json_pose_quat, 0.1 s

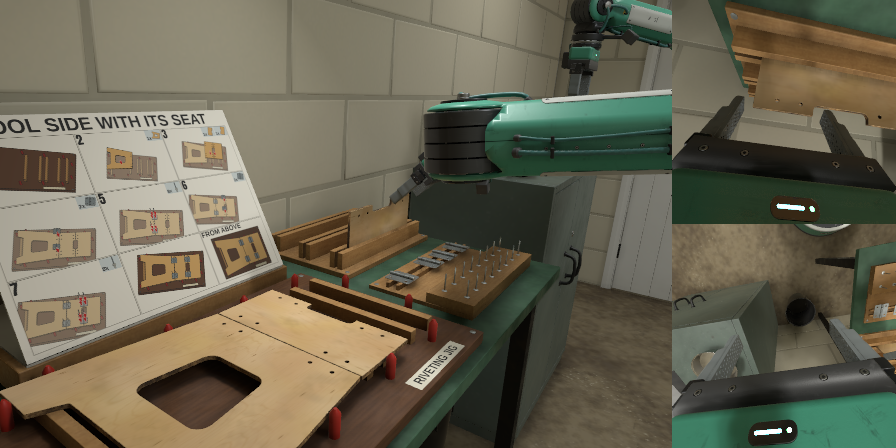R 458 -345 319, 0 0 -100, 0 100 0, 110. L 711 8 109, 71 0 -70, 0 100 0, 96. Base. Camera 218 972 338, 56 -78 -27, -81 -59 4
{"right": {"position": [0.458, -0.345, 0.319], "rotation": [0.001, 0.000, -1.000, -0.001], "gripper": 0.110}, "left": {"position": [0.711, 0.008, 0.109], "rotation": [0.388, 0.001, 0.922, 0.001], "gripper": 0.096}, "base": [0.000, 0.000, 0.000]}

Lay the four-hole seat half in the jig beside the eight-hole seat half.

{"right": {"rotation": [0.001, 0.000, -1.000, 0.000]}, "left": {"position": [0.719, 0.007, 0.101], "rotation": [0.388, 0.001, 0.922, 0.000]}}
